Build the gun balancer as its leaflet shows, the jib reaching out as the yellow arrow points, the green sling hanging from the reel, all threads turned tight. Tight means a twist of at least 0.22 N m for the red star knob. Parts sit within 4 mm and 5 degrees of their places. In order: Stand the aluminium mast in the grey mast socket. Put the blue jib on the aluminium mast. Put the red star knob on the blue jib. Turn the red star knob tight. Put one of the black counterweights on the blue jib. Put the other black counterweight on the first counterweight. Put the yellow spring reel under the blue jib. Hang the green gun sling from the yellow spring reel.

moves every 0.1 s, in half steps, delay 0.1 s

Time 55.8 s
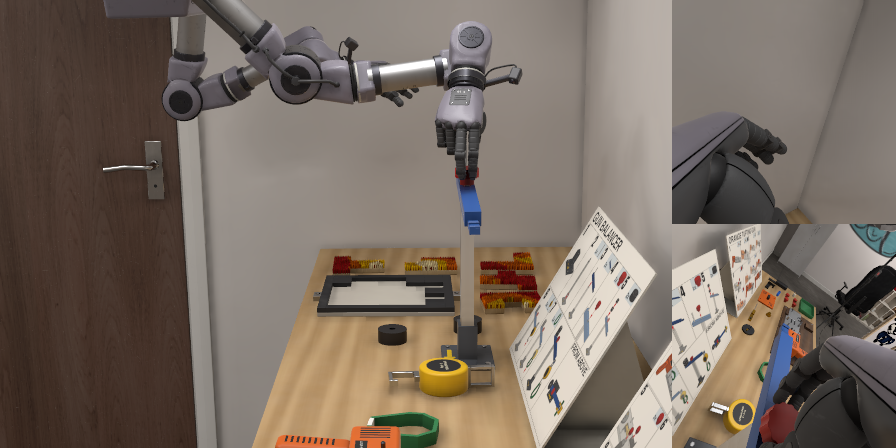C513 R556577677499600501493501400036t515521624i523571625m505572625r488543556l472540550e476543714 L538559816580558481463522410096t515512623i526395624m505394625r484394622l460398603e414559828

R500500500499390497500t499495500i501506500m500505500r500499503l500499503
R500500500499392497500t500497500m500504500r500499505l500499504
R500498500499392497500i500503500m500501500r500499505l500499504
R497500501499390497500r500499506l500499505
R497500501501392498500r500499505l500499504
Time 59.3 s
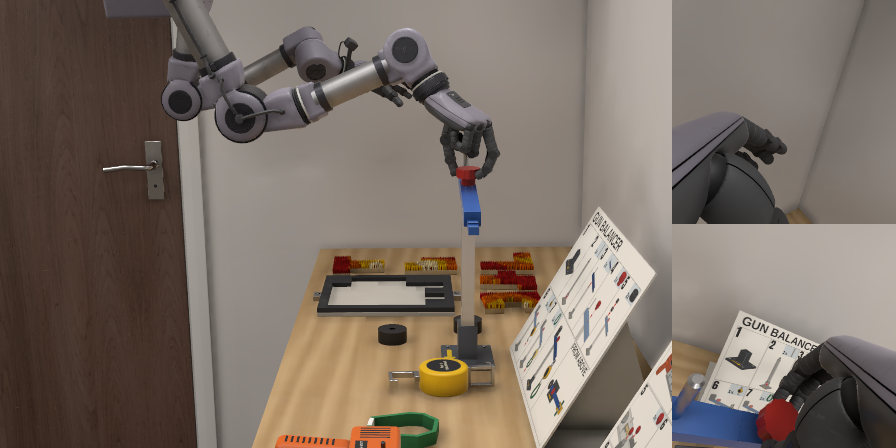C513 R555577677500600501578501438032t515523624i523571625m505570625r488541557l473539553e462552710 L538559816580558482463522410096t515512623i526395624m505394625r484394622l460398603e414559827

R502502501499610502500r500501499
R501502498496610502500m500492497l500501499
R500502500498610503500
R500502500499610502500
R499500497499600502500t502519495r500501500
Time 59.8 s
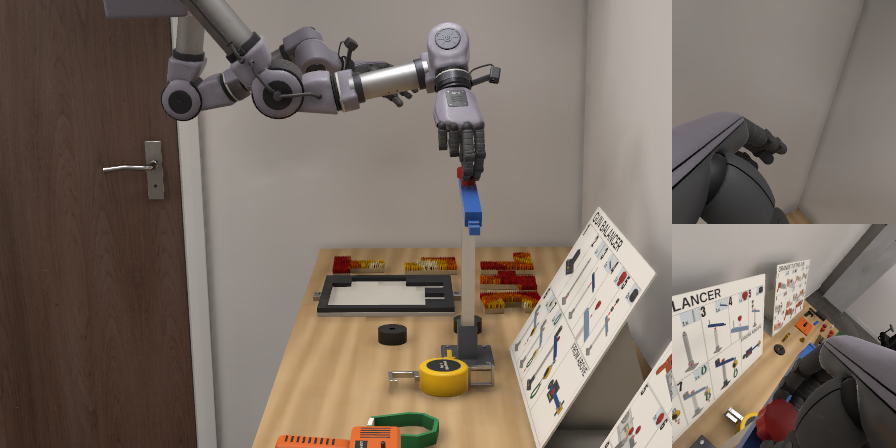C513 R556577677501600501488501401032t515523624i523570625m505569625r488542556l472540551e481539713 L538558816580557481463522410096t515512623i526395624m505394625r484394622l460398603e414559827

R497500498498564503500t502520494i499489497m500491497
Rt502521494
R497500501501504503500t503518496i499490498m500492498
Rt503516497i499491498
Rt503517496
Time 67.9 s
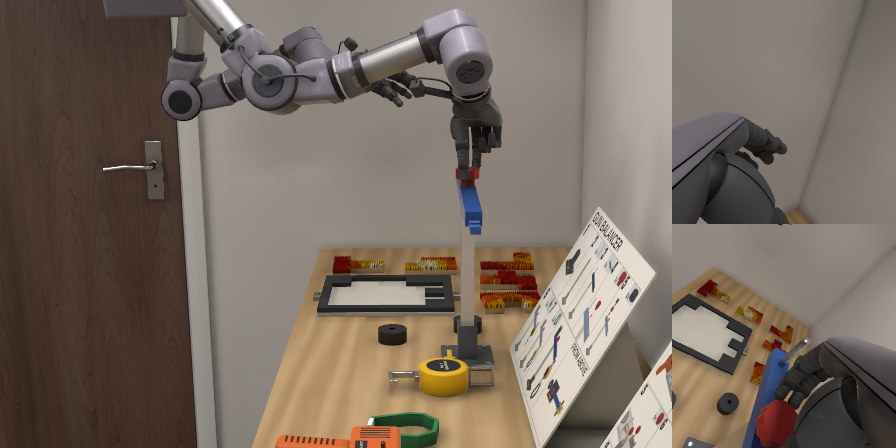C513 R555577677500600501527499596044t515517624i523576625m505576626r489540566l473538559e476539675 L538559816580558481463522410096t515512623i526395624m505394625r484394622l460398603e414559827

Rt500502500i500499500m500497500
R500502500500502500500t500505500i500495500m500494500
R500502500500504500500t500505500
R500500500500506500500t500505500i500495500m500495500
R500500500500512500500t500504500i500496500
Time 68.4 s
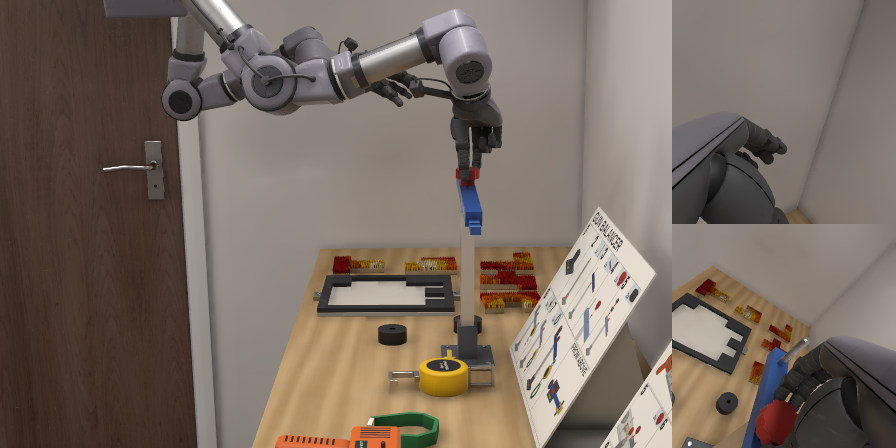C513 R555577677501600501528499596036t515520624i523572625m505571626r489540566l473538559e475539675 L538559816580558481463522410096t515512623i526395624m505394625r484394622l460398603e414559827

R500500500499548502500t501514497i500494499m500492497r500500499l500500499
R500500500499588502500t503529491i499487496m500486494r500500497l500500497
R499502502500608500500t505536486i499483494m500483492
R501500503501612498500t504532489i499485496m500485494r500500497
R503500502501614498500i499484496m500484494r500500497l500500498
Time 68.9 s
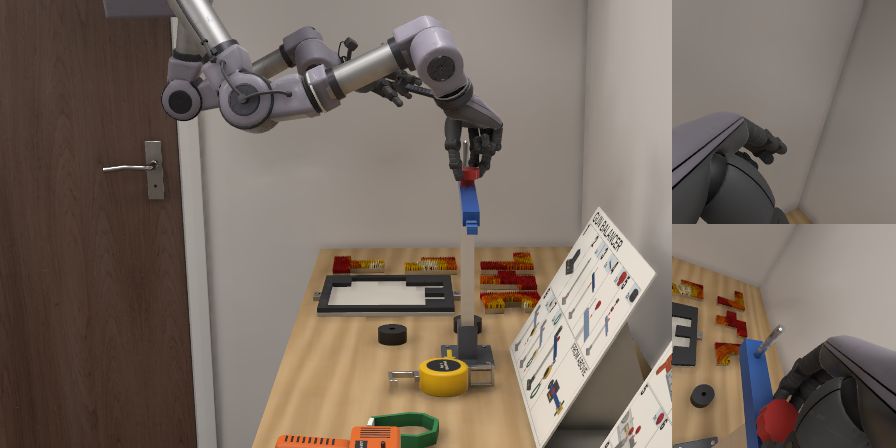C513 R555577677499600500581500558031t514524624i523570625m505569625r489540563l473538557e460551681 L538559816580558481463522410096t515512623i526395624m505394625r484394622l460398603e414559828

R502500501500612500500t504529490l500500498
R502500501499612502500t504525492i499486496m500486495r500500497l500500498
R502500501497612501500t503521494i499488497m500488496r500501497l500501498
R502500501497614501500t503519495i499490498m500490497l500501498
R502500501497610501500t502517496i499491498r500501498l500501498
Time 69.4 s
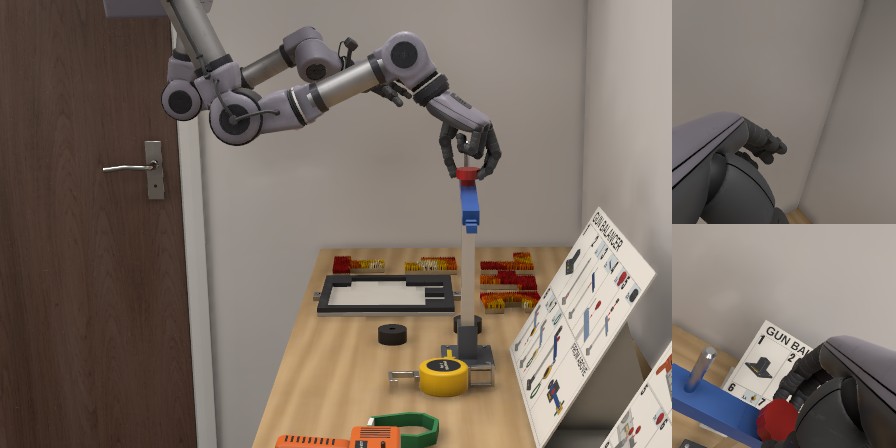C513 R555577677500600502591501459032t515523624i523570625m505569625r488541558l473538554e459554706 L538559816580558481463522410096t515512623i526395624m505394625r484394622l460398603e414559827

R503500499497610501500t502516496m500491497r500501498l500501498
R502500501499612502500i499491498
R502500501498614503500t503518496m500490497r500501499l500501499
R501500498498612503500t503521495i499489498m500489497r500501499l500501499
R501500498499612502500t503523494i499488497m500488496
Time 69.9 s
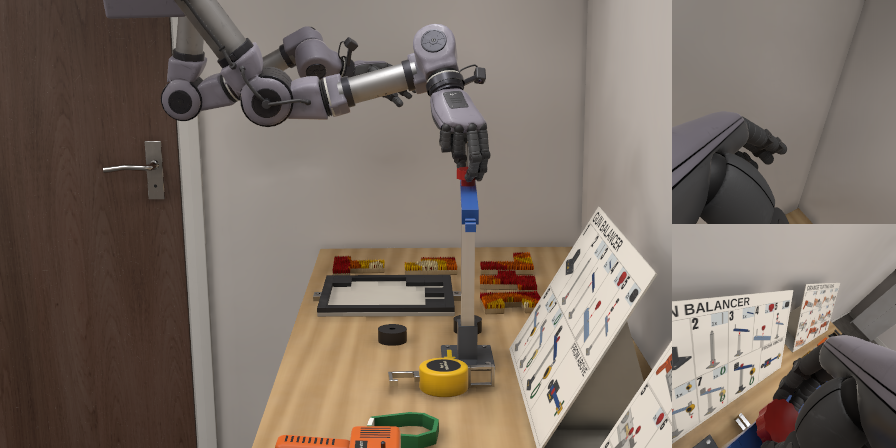C513 R556577677500600501511501401032t515523624i523570625m505569625r488542556l472540551e476543714 L538559816580557482463522410096t515512623i526395624m505394625r484394622l460398603e414559827

R498500499499606502500
R498500499498566503500t503522494i499489497m500489496
Rt503521495i499490498m500490497
hold
hold
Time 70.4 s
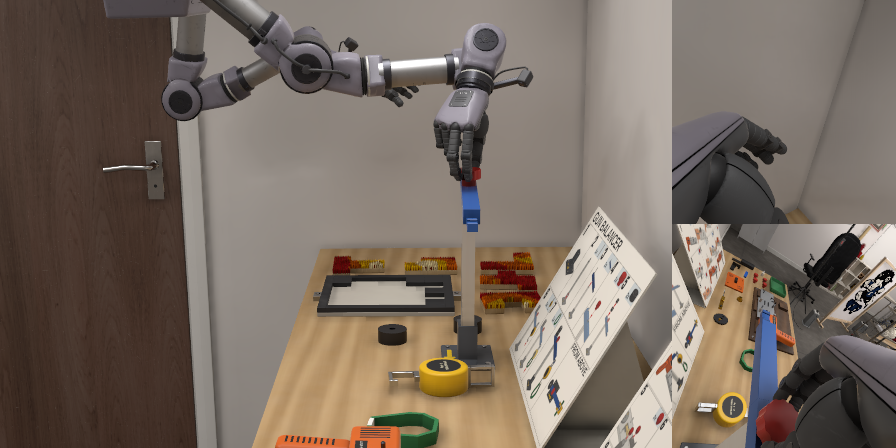C513 R556577676500600500452500412032t515523624i523570625m505569625r488543556l472540551e487533711 L538559816580558481463522410096t515512623i526395624m505394625r484394622l460398603e414559827

Rt503520495
Rt502515497i499493498m500492498
R500500500500498500500t501505499i500498499m500497499
R500500500500490500500t500499500i500501500m500501500
R500500500500454500500
R501500503500414500500i500501500m500501500
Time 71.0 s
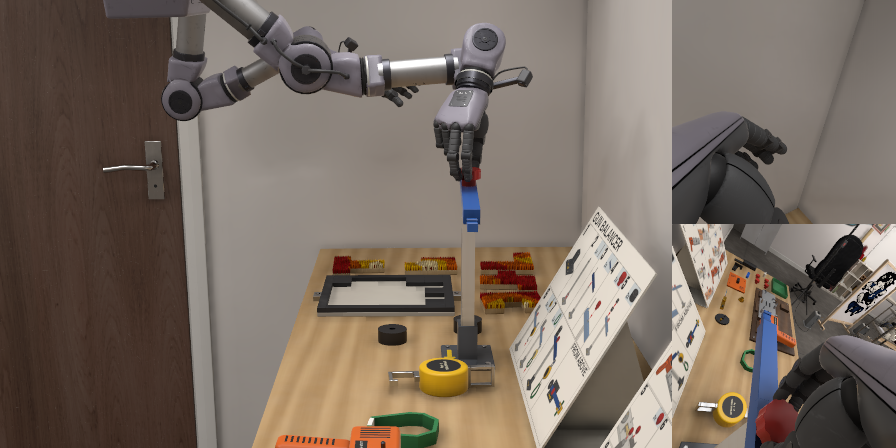C513 R556577676500600501459501409035t515521624i523571625m505570626r488543556l472540551e484537712 L538558816580558481463522410096t515512623i526395624m505394625r484394622l460398603e414559827

R498502503500396500500t499500500m500501500
R499502502501390498500t499498500i500503500m500503500
R498500499499390497500t500495500i500505500m500506499r500499503l500499502
R498498499499392497500m500505500r500499505l500499504
R499500502499390497500t501498500i500502500r500499506l500499504
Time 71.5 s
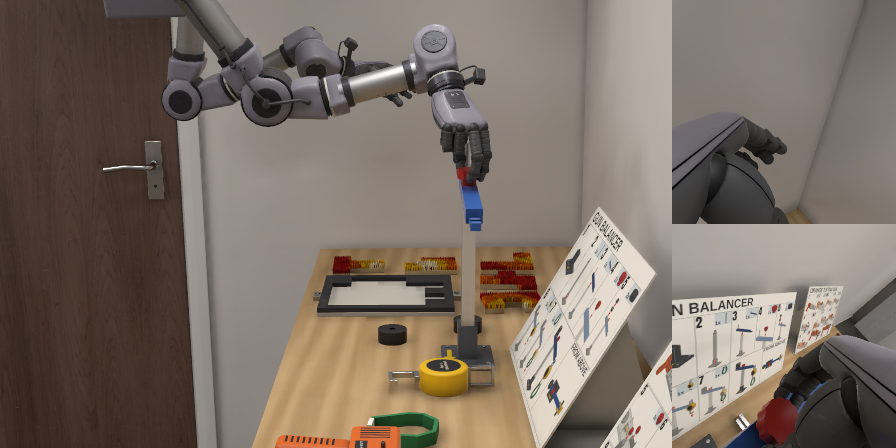C513 R556577677499600501552501415043t515517624i523575625m505575625r488542557l472540552e464551712 L538559816580558481463522410096t515512623i526395624m505394625r484394622l460398603e414558828

R500500500499392497500r500499506l500499505
R500498500501390498500t500501500r500499505l500499504
R500498500501392498500r500499504l500499504
R500498500501390498500
R497500501503390499500
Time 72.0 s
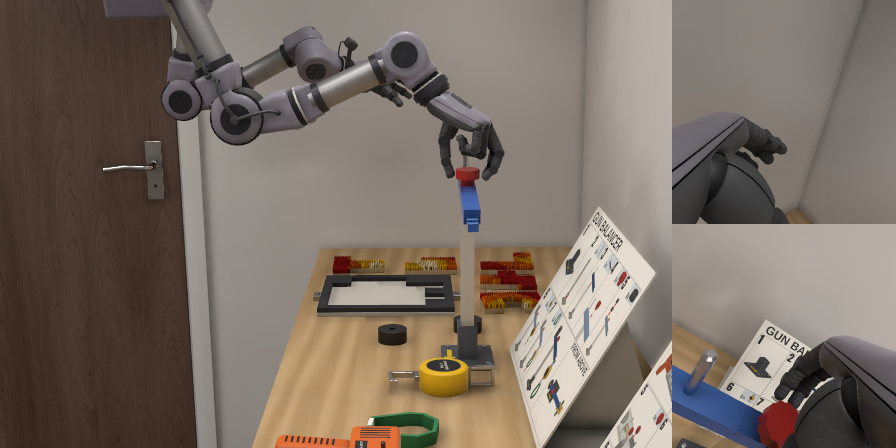C513 R555578677500600499600500498045t515517624i523576625m505577626r489540565l473538559e457554692 L538559816580558481463522410096t515512623i526395624m505394625r484394622l460398603e414558828

R498498499504390500500
R498498499504388500500
R498498499503390499500
R499498497503390499500
R501498498502392501500
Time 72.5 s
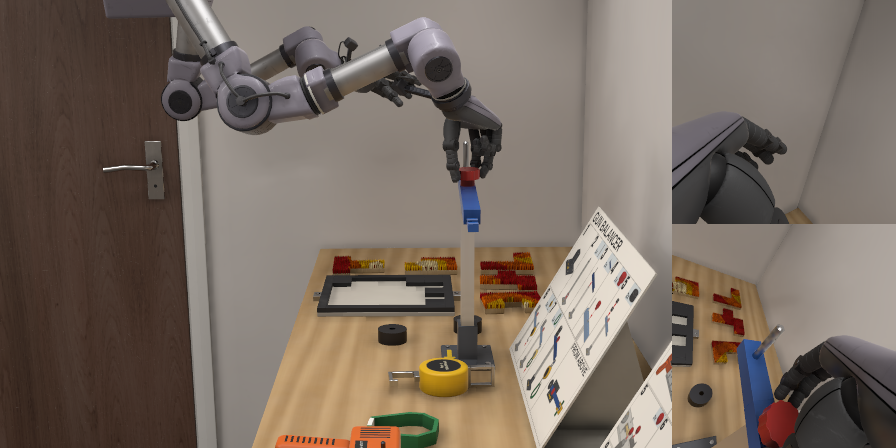C513 R555578677501600499554500584045t515517624i523576625m505577626r489540566l473538559e471543676 L538559816580557481463522410096t515512623i526395624m505394625r484394622l460398603e414559827

R501496498502398501500
R499494502503434502500
hold
R497500501502496501500
R500500500500500500500
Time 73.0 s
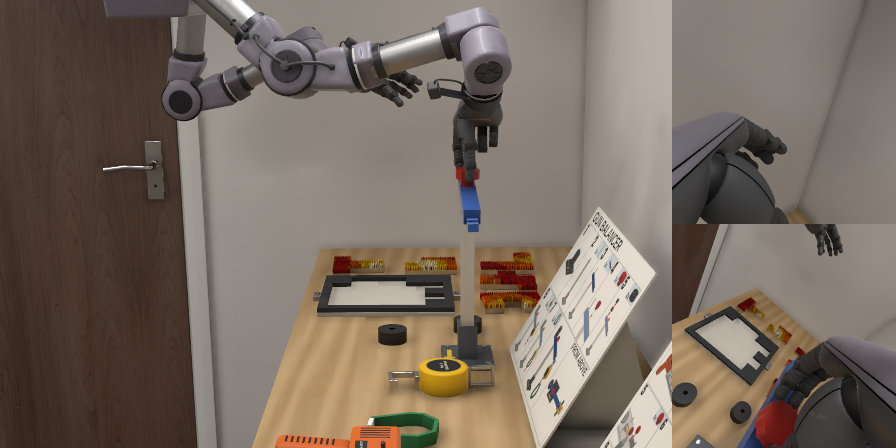C513 R555577677500600501498499600045t515517624i523576625m505577626r489540566l473538559e483533678 L538559816580558481463522410096t515512623i526395624m505394625r484394622l460398603e414559827

Rt500502500i500498500m500497499
Rt500505500i500495500m500494499
R500500500500504500500
R502500501500506500500t500504500i500495500m500495500
R500502500500512500500t500504500i500495500m500496500
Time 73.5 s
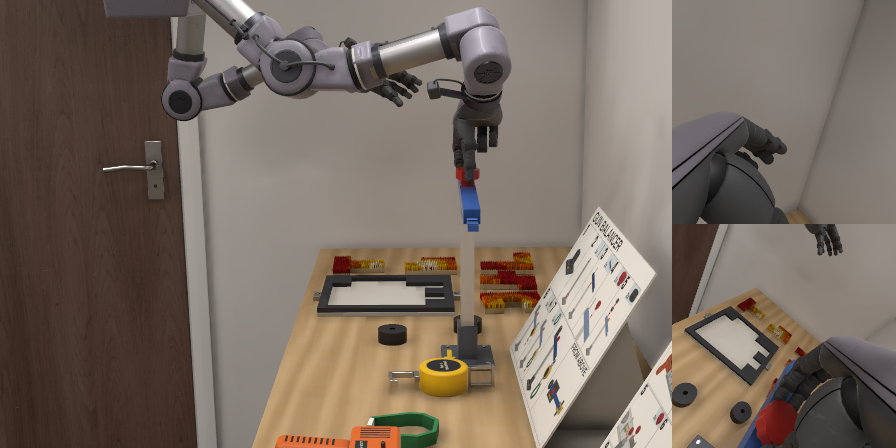C513 R555577677500600501500499600036t515521624i523572625m505572625r489540566l473538559e483533677 L538559816580558481463522410096t515512623i526395624m505394625r484394622l460398603e414559827

R502502501500546500500t500499500i500499500m500496500
R500502500499584502500t501508498i500497499m500497499
R497502501499602502500t503525493i499489497m500491496r500500498l500500498
R499500502500606500500t505539485i498481494m500485493r500500497
R501500503501606498500t506540484i498478493m500483493l500500497
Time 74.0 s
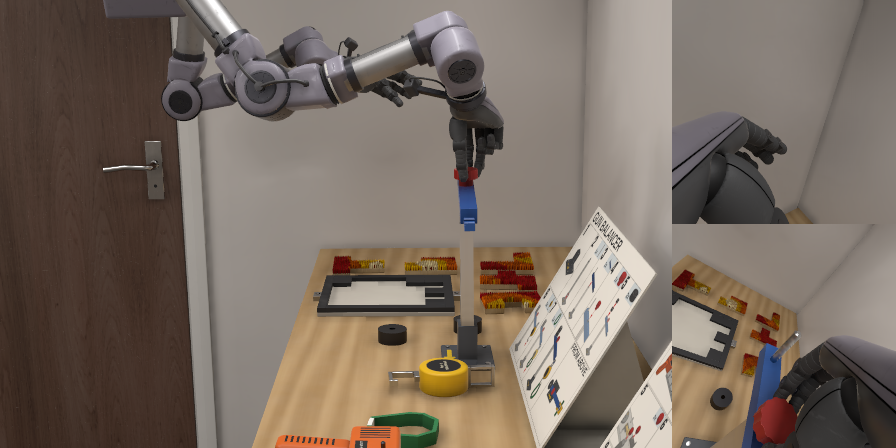C513 R555577677499600500558501582032t514523624i523571625m505568624r489540565l473538558e466546677 L538559816580558481463522410096t515512623i526395624m505394625r484394622l460398603e414559828

R502500501501606498500t506540484i498477493m500483493r500500497
R502500501501608498500r500500497l500500498
R502500501500606500500t507539484l500500498
R502500501497608501500r500500497l500500498
R502500501497604501500
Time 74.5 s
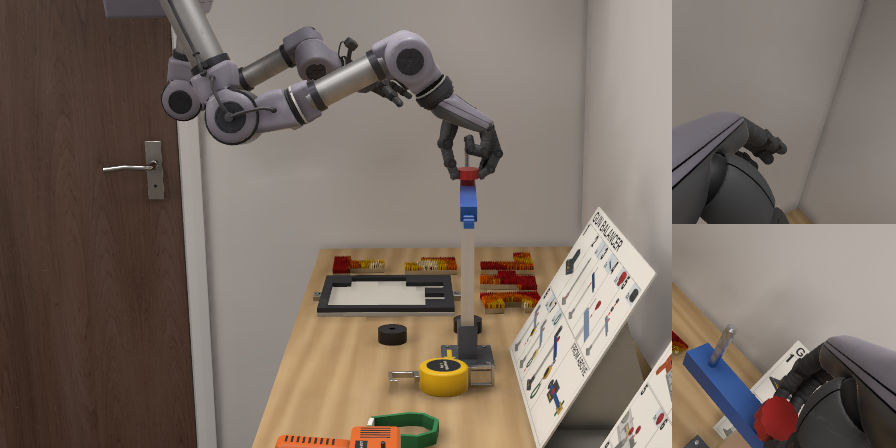C513 R555578677499600502600501497030t513524624i523571625m505568624r489540560l473538555e457555696 L538559816580558481463522410096t515512623i526395624m505394625r484394622l460398603e414559827

R503500502497606501500r500501497l500501498
R503500502497598501500
R502498501497562501500
R502498501498524499500t508539483i498476492r500501499l500501498
hold
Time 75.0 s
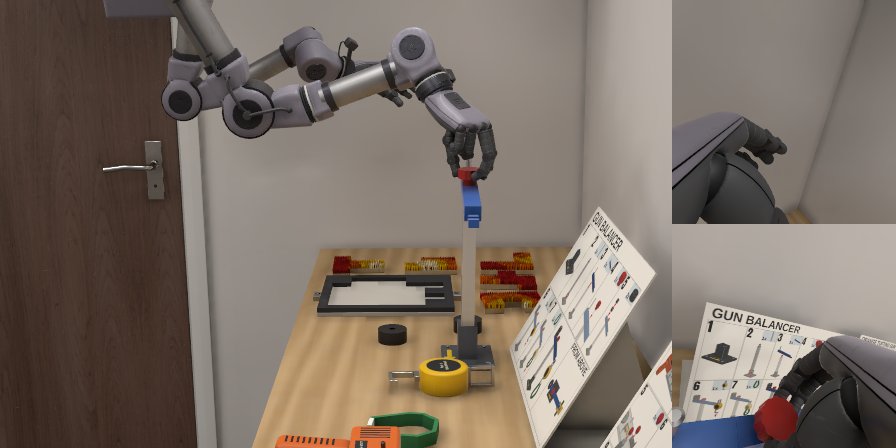C513 R555578677500600501570501429030t513524624i523571625m505568624r488541557l473539553e462552710 L538559816580558481463522410096t515512623i526395624m505394625r484394622l460398603e414559827

hold
hold
hold
R501500498499546502500
R501500498499586502500
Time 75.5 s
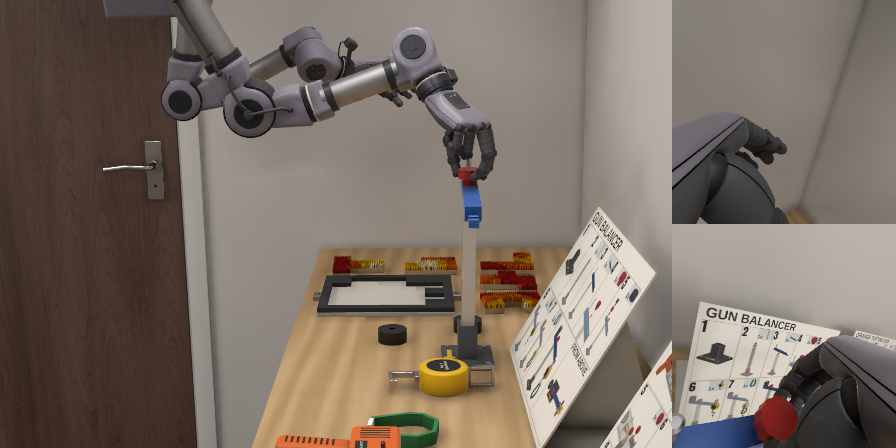C513 R555578677499600501561501420030t513524624i523571625m505568624r488542557l472540551e464551712 L538559816580558481463522410096t515512623i526395624m505394625r484394622l460398603e414559827

R502498501498566499500t509539484r500501499l500501500
R500498500498526499500
hold
Rt512539483
R501498498499506502500
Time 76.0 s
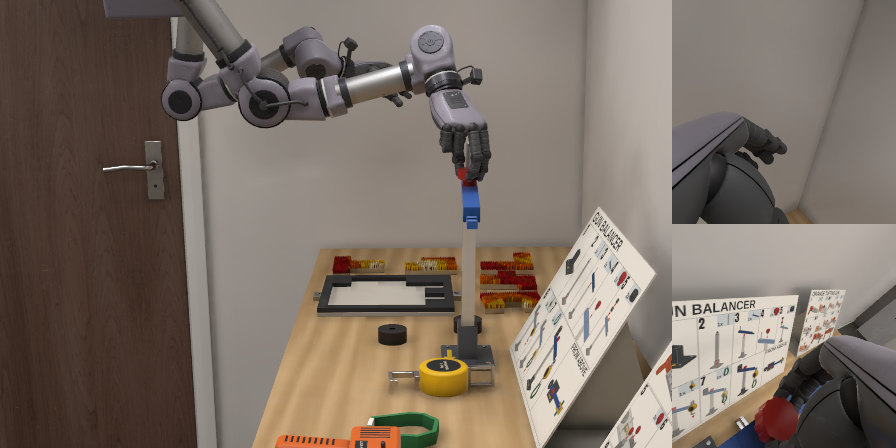C513 R556578677500600501536501407030t511524624i523571625m505568624r488543556l472541551e468548714 L538559816580558481463522410096t515512623i526395624m505394625r484394622l460398603e414559827

R501498498499526502500
R503498499500542500500
R503498499498532499500
R501498498498514499500
Rt513539483m500482493
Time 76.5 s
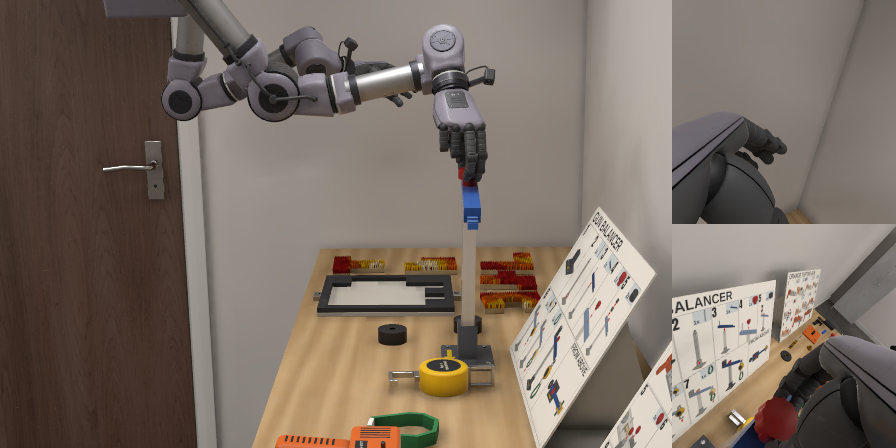C513 R555578677500600500516500401030t511524624i523571625m505568624r488543556l472541551e473546714 L538559816580558481463522410096t515512623i526395624m505394625r484394622l460398603e414559827

hold
Rt511531490i498482495m500486495
R501498498500504500500t504511498i499494499m500495499
Rt499500500i500501500m500500499
Rt500500499m500501500
Rt501500500i500501500
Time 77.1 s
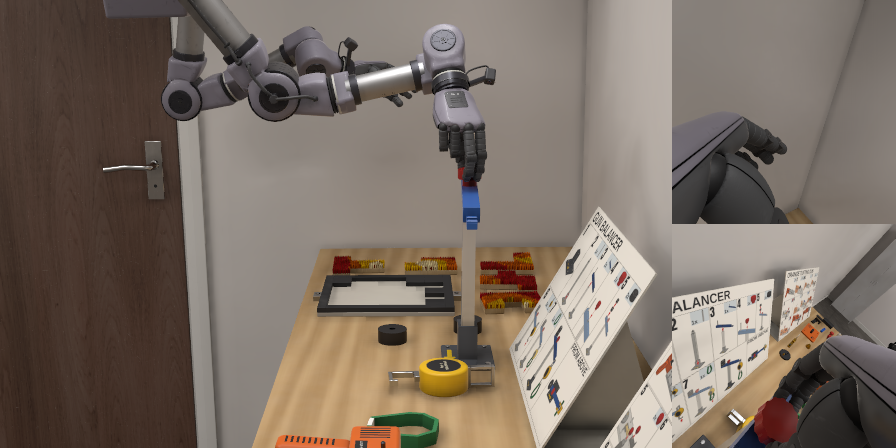C513 R556577677500600501515501401034t510522624i523572626m505570625r488543556l472541551e473545714 L538559816580558481463522410096t515512623i526395624m505394625r484394622l460398603e414559827

Rt501500500i500501500m500501500
R500496500t501498500i500503500m500503500
R501476503t502493500i501507500m500507500r500499503l500499502
R499452502t504490500i501509500m500510500r500498506l501498505
R491438495501500498500t503490500i501510500m500511500r500497507l501498506
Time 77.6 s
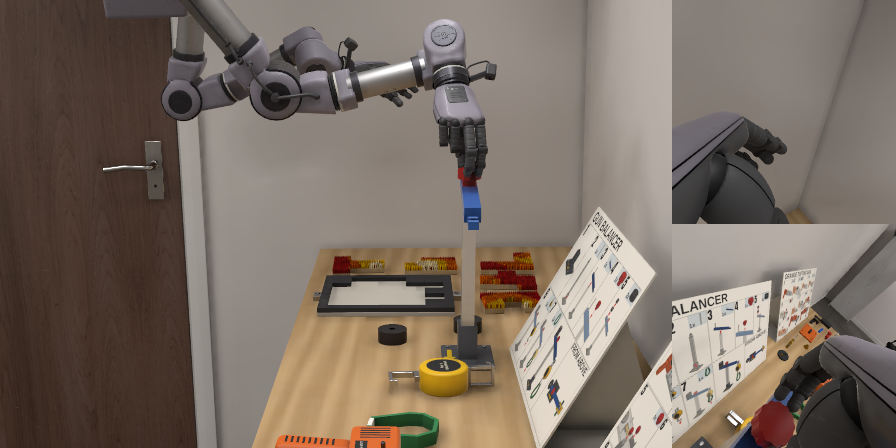C513 R556572677500600501514501401047t512516624i523579626m505577625r488542558l472539553e474545714 L538559816580558481463522410096t515512623i526395624m505394625r484394622l460398603e414558827

R478444490503498495500t502491500i501510500m500511500r500498506l500498505
R451482480506490490500t501491501i501510500m500511501r500499504l500499504
R427526478509482485500t501491501i501509500m500510501r500500503
R420556485509476485500m500506500
R429568498511472486500i500501500m500502500
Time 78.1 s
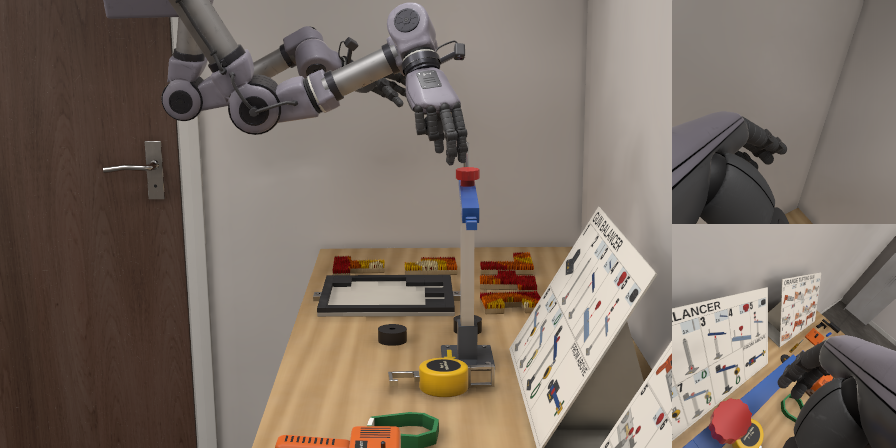C513 R542571673510599507526504404076t515502625i525594626m505593626r489540565l473538559e458554712 L538559816580558481463522410096t515512623i526395624m505394625r484394622l460398603e414558828

R440574511511470490500
R448574521510468492500i500498500
R457576526511468493500
R459580529513468494500
R466580533513468494500
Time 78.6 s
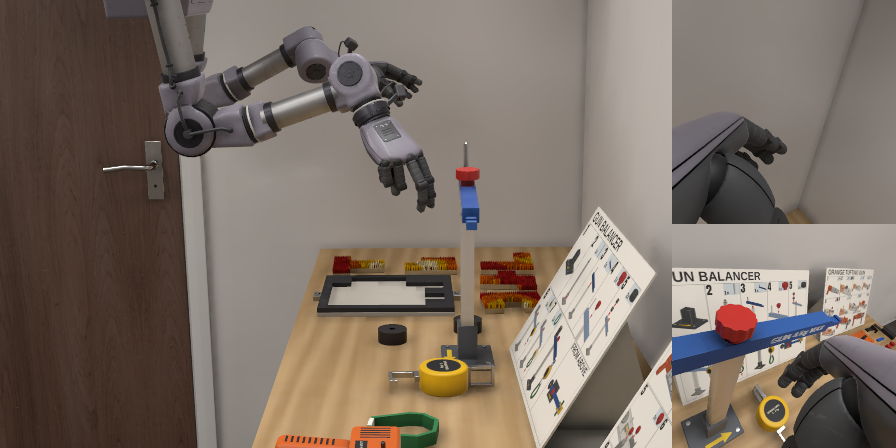C513 R529592679514597521554511417077t515501625i525592626m505593626r489540566l473538559e431561710 L538559816580558481463522410096t515512623i526395624m505394625r484394622l460398603e414558828

R470584538513468494500
R474588540514468492500
R476590541515470490500
R478588541514472485500
R481594540514476480500
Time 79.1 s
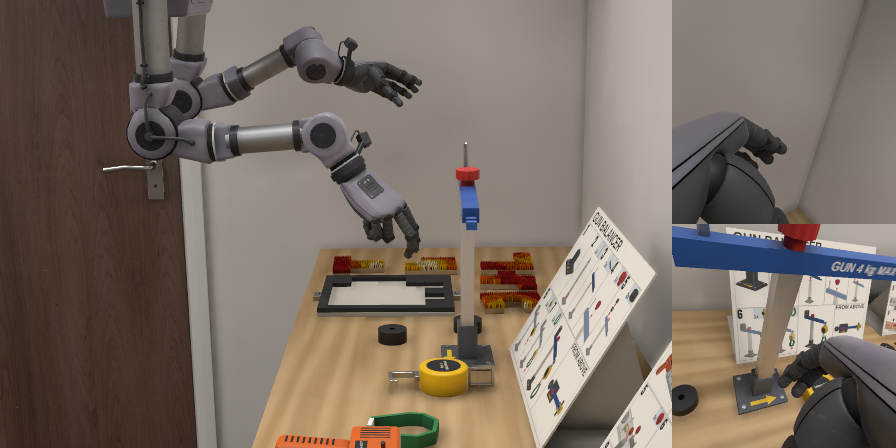C513 R522615691514592537577514437076t515501625i525592626m505593626r489540566l473538559e417561708 L538559816580558481463522410096t515512623i526395624m505394625r484394622l460398603e414559827

R484596535513482475500
R488596528510488471500
R492582521507496476500
R498564515505502484500
R502538508
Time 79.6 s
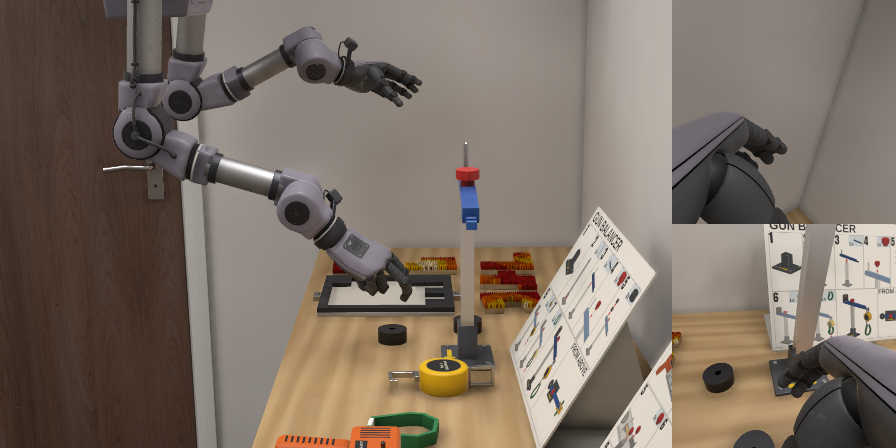C513 R520637698528584546584502445076t515501625i525592626m505593626r489540566l473538559e415561707 L538559816580558481463522410096t515512623i526395624m505394625r484394622l460398603e414559827

hold
hold
hold
R505520508501498498500m500499500
R510544515499498497500t500503500i500497500m500496500
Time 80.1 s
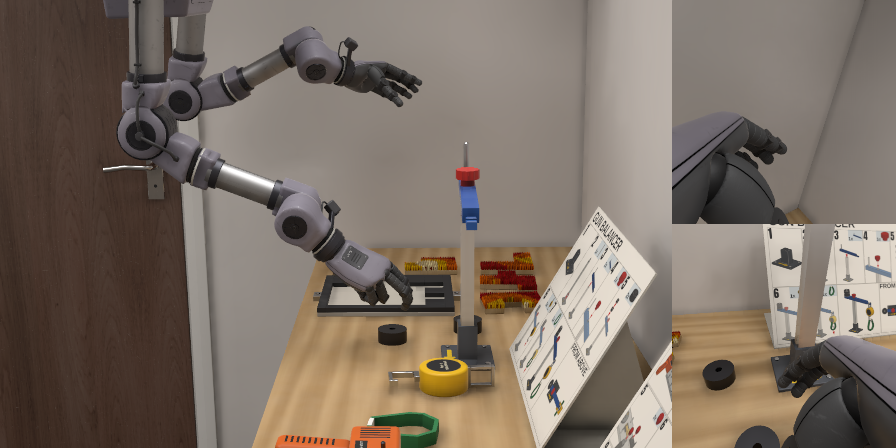C513 R520640699529584546584501446076t515501625i525592626m505592626r489540566l473538559e416561707 L538559816580558481463522410096t515512623i526395624m505394625r484394622l460398603e414559827

R512566519
R513574522498498499500
R510564518t500502500m500498499
R507542511500500500500t500513500i500494500m500493499r500500498l500500498
R501524505t500501500i500499500m500501500r500500501l500500501
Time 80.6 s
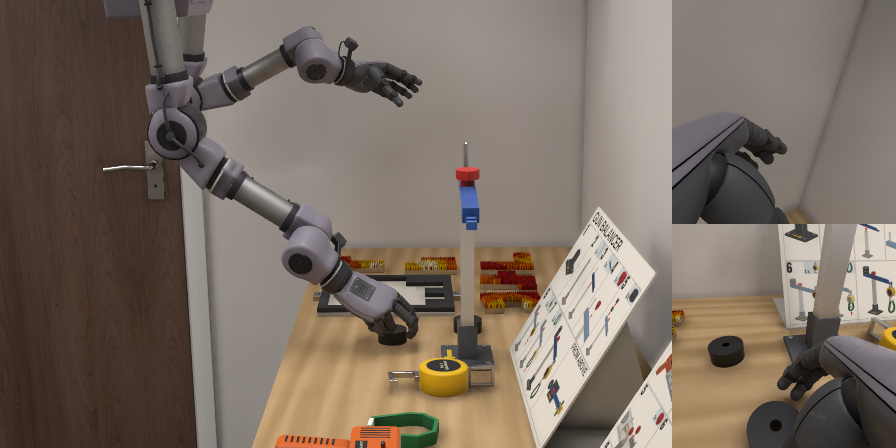C513 R523656703530584546584499446066t515506625i524588626m505587625r489540565l473538559e430561707 L538558816580558481463522410096t515512623i526395624m505394625r484394622l460398603e414559827

Rt500505500i500497500m500498500r500501500l500500499
Rt500494499i500503499m500504500r500500501l500500501
Ri500502500
Rt500499500i500499500m500498500
Rt500505500i499494500m500495500
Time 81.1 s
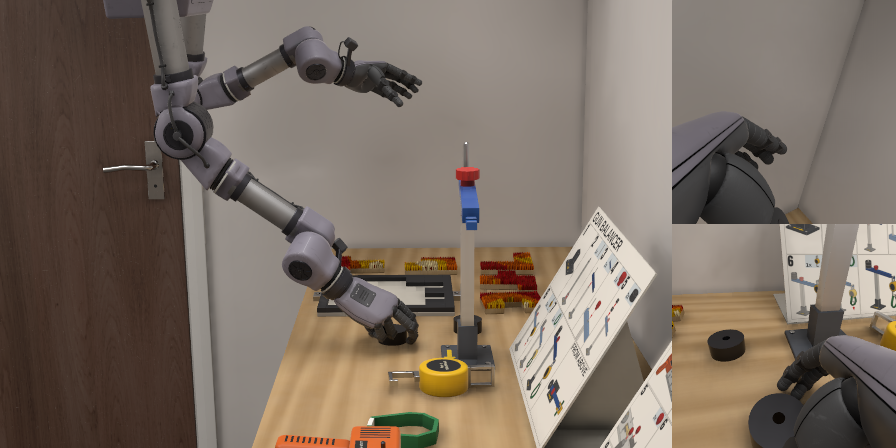C513 R523657704529584546584500446067t515506624i524588625m505588625r489540566l473538559e432561707 L538559816580558481463522410096t515512623i526395624m505394625r484394622l460398603e414559827

Ri500495500
Ri500495500m500495500
Rt500504500i500495500m500495500
Rt500504500i500495500m500495500
Rt500504500i500495500m500495500
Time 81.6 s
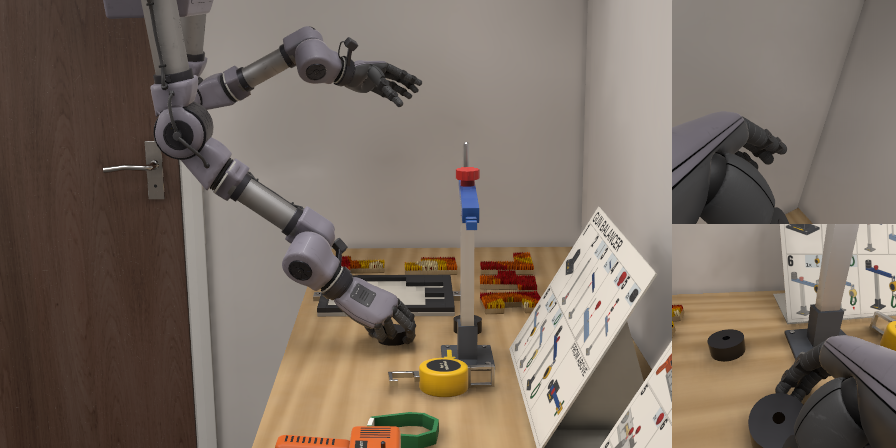C513 R523657704529584546584500446050t515513624i523579625m505579625r489540566l473538559e432561707 L538559816580558481463522410096t515512623i526395624m505394625r484394622l460398603e414559827

Rt500504500i500495500m500495500
Rt500506500i500497500m500497500
Rt501523496i499490498m500490497r500500498l500500498
Rt503538489i499482496m500483494r500500497
Rt504542486i498479495m500480493l500500497
R500496500t504542486i498477495m500478493r500500497
R501476498r500500497l500500498
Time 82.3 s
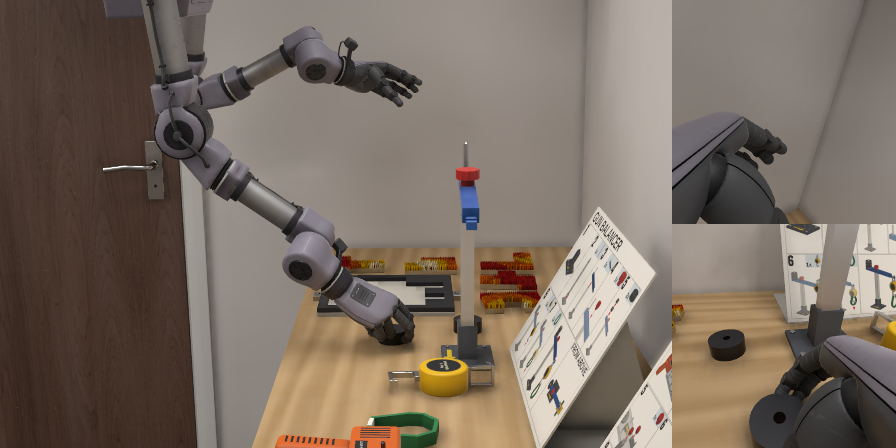C513 R523657704529584546584500446045t515517624i523577625m505577625r489540563l473538556e431561707 L538559816580558481463522410096t515512623i526395624m505394625r484394622l460398603e414559827

R503452499500498500500l500500498
R501424498500490500500t506542485r500500497l500500498
R499404497501480498500
R499394495501476498500r500501497l500501498
R501392494501472498500
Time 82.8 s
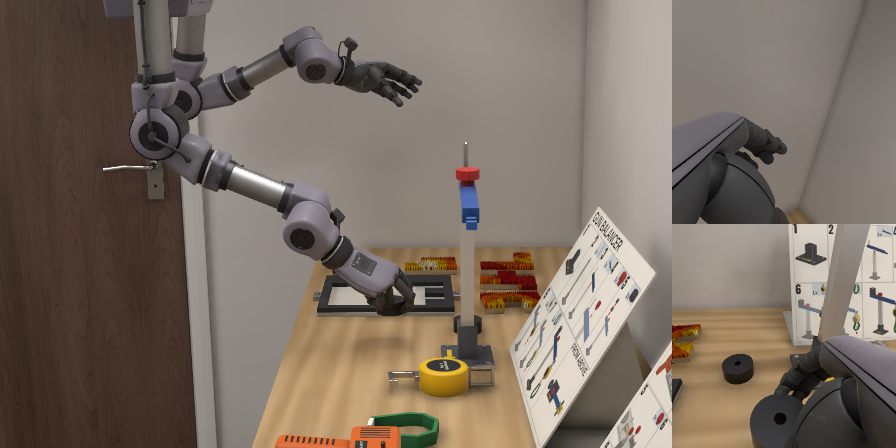C513 R522637703524584549590500457045t514517624i523576626m505577625r489540558l473538554e418561706 L538559816580558481463522410096t515512623i526395624m505394625r484394622l460398603e414558828

R503394495501472498500
R506392494503472499500r500501499l500501498
R508394495502470501500
R512392495500468500500
R515392495501468498500t507542485r500501499l500501499
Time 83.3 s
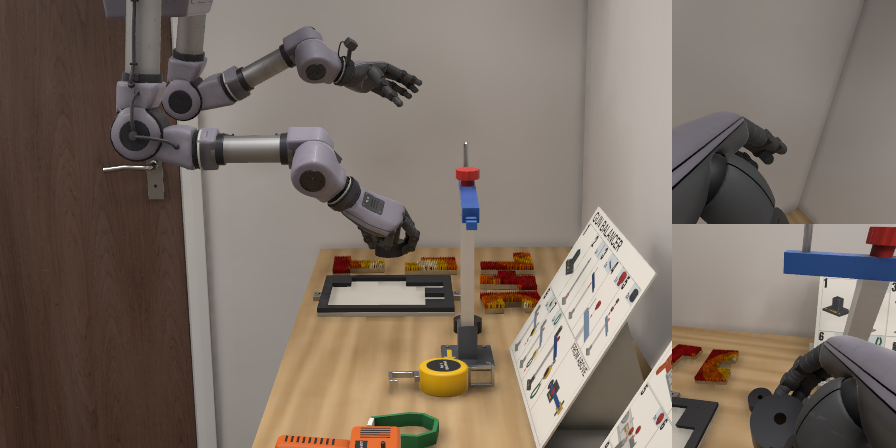C513 R523609702510584553598500481045t514517624i523576626m505577625r488542557l472539551e415561697 L538559816580558481463522410096t515512623i526395624m505394625r484394622l460398603e414558828

R517392494503468499500
R521392492503468499500
R527392493503468499500
R532396493502466501500
R536398494502466501500
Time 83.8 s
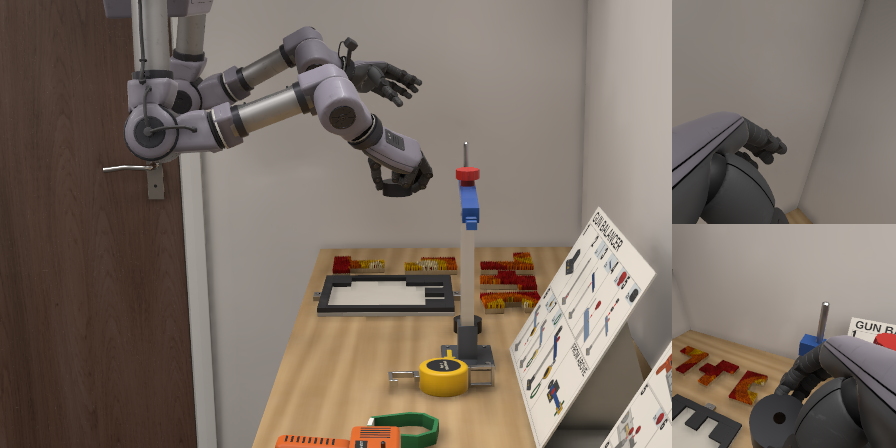C513 R528581701494584554599500510045t515517624i523576626m505577625r488543556l472540551e427558680 L538559816580558481463522410096t515512623i526395624m505394625r484394622l460398603e414559827

R545400491501466498500
R553402492501466498500
R565410492500468500500
R575420491500472500500
R585450490503482499500
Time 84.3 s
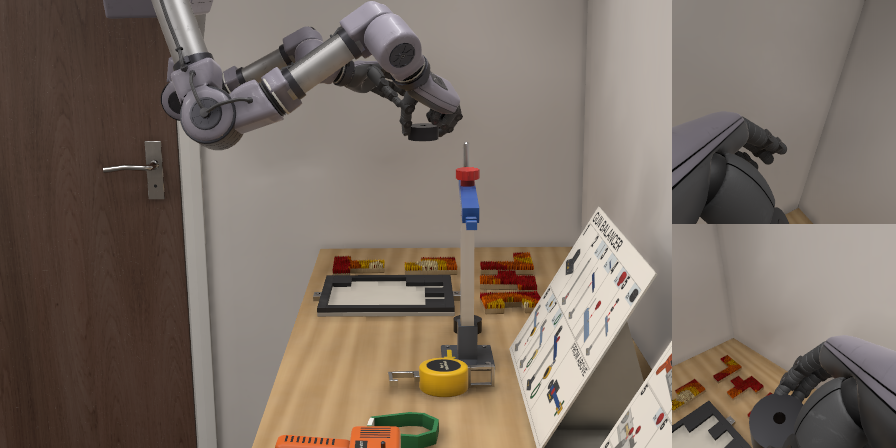C513 R543558699479584551592499539045t515517624i523576626m505577625r488543556l472540551e456550673 L538558816580557481463522410096t515512623i526395624m505394625r484394622l460398603e414559827

R587480491
R569512494500500500500
R541534497
R517530499
hold
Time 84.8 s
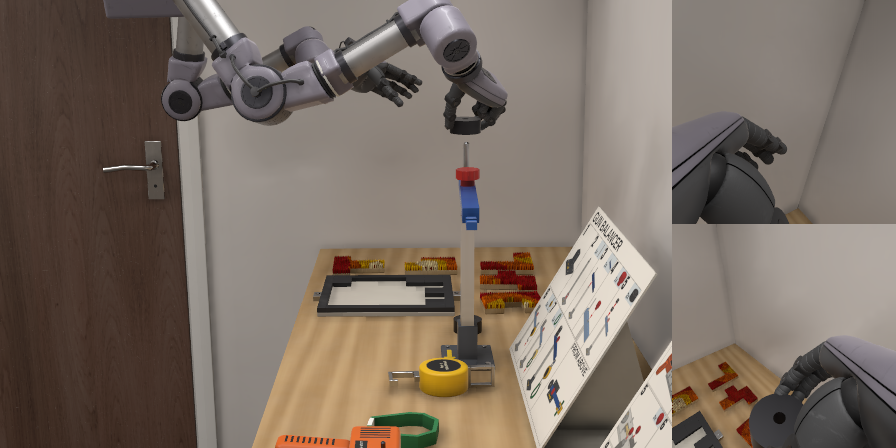C513 R557560697477583551591500542045t515517624i523576626m505577625r488543556l472540551e471544678 L538559816580558481463522410096t515512623i526395624m505394625r484394622l460398603e414559827

R503500499
hold
hold
R501506498
R501514498501500498500
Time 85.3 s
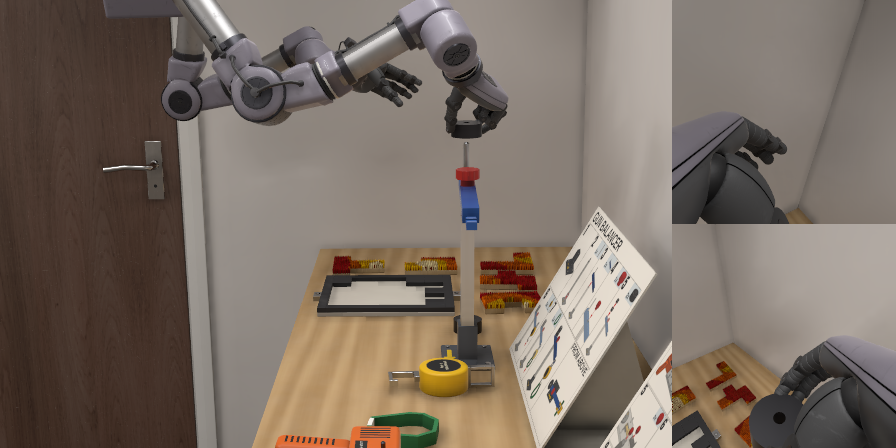C513 R557561697478583551591499541045t515517624i523576626m505577625r488543556l472540551e470544678 L538559816580558481463522410096t515512623i526395624m505394625r484394622l460398603e414559827

R501518498
R500518500
R500510500
hold
R501498498
